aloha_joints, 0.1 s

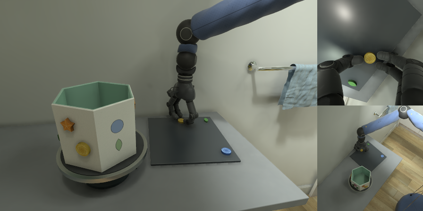R joints 83 36 -111 71 -65 2 126, 884 -345 16, 0 0 -100, 100 1 0, 31, tips 0 -28 159, 15 26 161, -15 26 161. Torso joints 823. Camera 346 129 408, 76 -50 -42, -54 -84 2
[1.452, 0.622, -1.932, 1.242, -1.132, 0.036, 2.205, 0.20, 0.000, -0.028, 0.159, 0.015, 0.026, 0.161, -0.015, 0.026, 0.161, 0.823]

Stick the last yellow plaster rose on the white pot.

[1.451, 0.623, -1.932, 1.243, -1.129, 0.034, 2.205, 0.18, 0.000, -0.024, 0.159, 0.015, 0.023, 0.161, -0.015, 0.023, 0.161, 0.823]
